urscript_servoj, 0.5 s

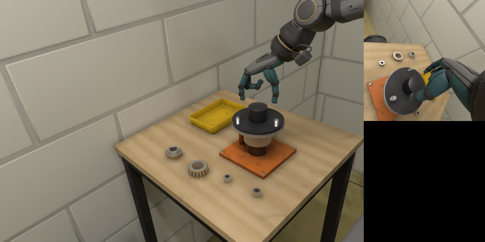R joints -24 -9 -25 119 19 38 -37, 448 41 171, 0 0 -100, 91 41 0, 42, tips 13 2 104, 13 76 105, 5 36 62. Torso joints 450. Base. Camera 67 562 504, 69 -52 -51, -65 -75 -12
servoj([-0.4210, -0.1640, -0.4341, 2.0731, 0.3280, 0.6575, -0.6541])
rq_move(123)
set_thumb([0.013, 0.002, 0.104])
set_index([0.013, 0.076, 0.105])
set_middle([0.005, 0.036, 0.062])
set_torso([0.450])
set_base([0.000, 0.000, 0.0000])

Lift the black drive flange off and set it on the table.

rq_move(0)
set_thumb([0.013, -0.010, 0.104])
set_index([0.020, 0.089, 0.104])
set_middle([0.005, 0.084, 0.105])
set_base([0.000, 0.000, 0.0001])
